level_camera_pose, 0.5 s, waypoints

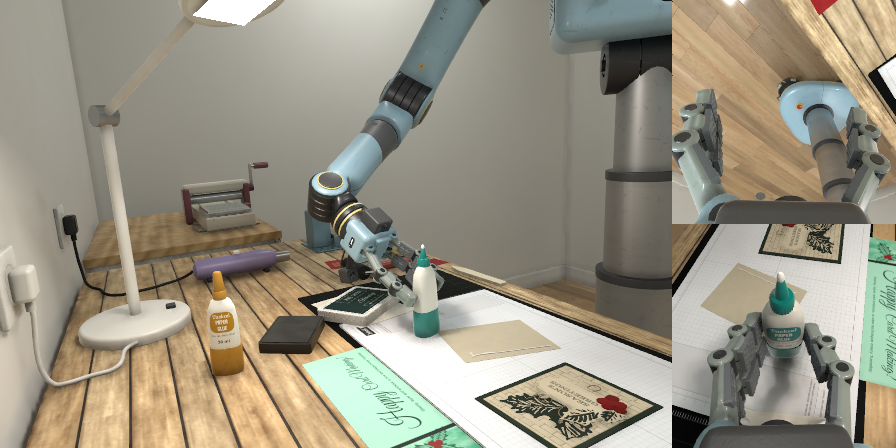R 103 225 619, 54 55 -65, -77 0 -64, 37. L 594 77 287, 0 100 0, -93 0 36, 104. Camera 287, -1 19 98, 100 7 0
R526556405554555435423500436037 L648519322500600500407500536104

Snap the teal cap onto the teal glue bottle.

R526557405553555436423500436075
